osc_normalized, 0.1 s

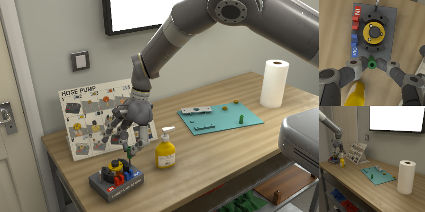R 484 449 952, -6 27 -96, 94 34 4, 10, tips 0 -18 175, 30 94 176, 0 15 177, -30 102 174. Base. Camera -308 716 1535, 80 -38 -46, -44 -90 -1

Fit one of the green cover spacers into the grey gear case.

[-0.001, 0.000, -0.047, 0.000, 0.000, 0.000, 1.00, 0.000, 0.000, 0.000, 0.000, 0.000, 0.000, 0.000, 0.000, 0.000, 0.000, 0.000, 0.000, 0.000, 0.000, 0.000]
